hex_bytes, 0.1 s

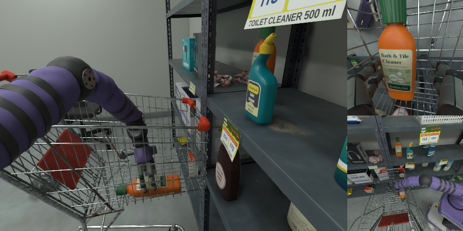R -118 536 624, 16 97 -17, -9 19 98, 106, tips 18 -61 147, 18 61 147, -18 61 147, -18 -60 147. Camera 1204, -2 39 92, 100 4 0

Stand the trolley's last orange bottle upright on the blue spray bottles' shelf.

7F78477F7800800800276800800800800800800800800800800800800
